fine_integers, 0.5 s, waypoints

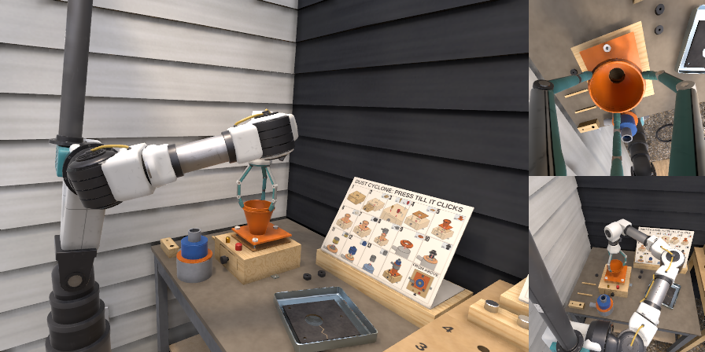R 589 -39 230, 0 0 -100, -75 -66 0, 105, tips 0 -58 199, 51 30 200, -51 30 199. Base. Camera -25 -962 579, 55 81 -22, 83 -56 4
58879,-3860,23019,28636,-12868,-8,10505,0,-5848,19921,5075,2983,19970,-5138,2984,19944,0,0,0

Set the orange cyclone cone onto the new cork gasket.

58932,-3858,22047,28551,-12832,35,9006,0,-4470,19835,3372,1987,19863,-3270,1742,19844,5,0,3
